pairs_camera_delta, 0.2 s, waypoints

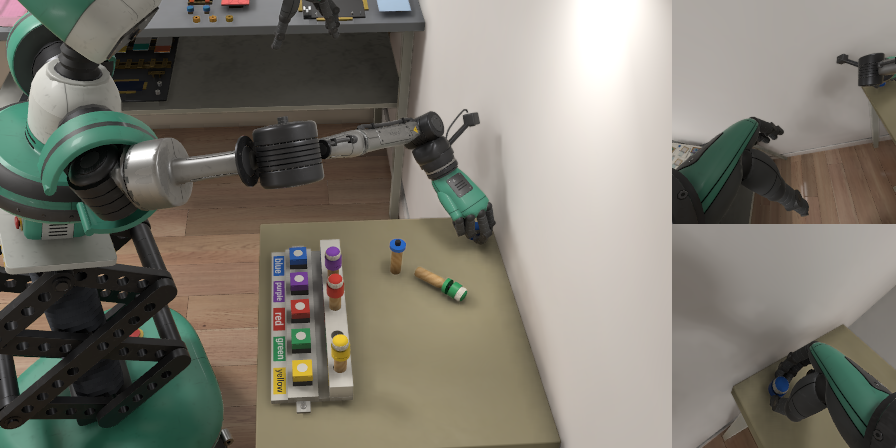R 261 11 1391, 19 68 71, 57 51 -65, 24, tips 15 23 125, 24 63 126, 6 62 126, -10 40 66, -22 39 59. L -57 -350 1383, -1 74 67, -91 28 -32, 96, tips 15 12 123, 21 -106 124, 4 -106 125, -13 -107 122, -28 -104 102. Base. Camera 960, 1 -74 -67

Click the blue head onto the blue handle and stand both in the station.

R: position x=+0 y=+0 z=+0 grip=-16 thumb thumb_x=+0 thumb_y=+6 thumb_z=-1 index index_x=-1 index_y=-5 index_z=-1 middle middle_x=+0 middle_y=-2 middle_z=-1 ring ring_x=+0 ring_y=+0 ring_z=-1 little little_x=+0 little_y=+0 little_z=+0 | L: position x=+0 y=+0 z=+0 | base forward=+0 left=+0 turn_left=+0.0
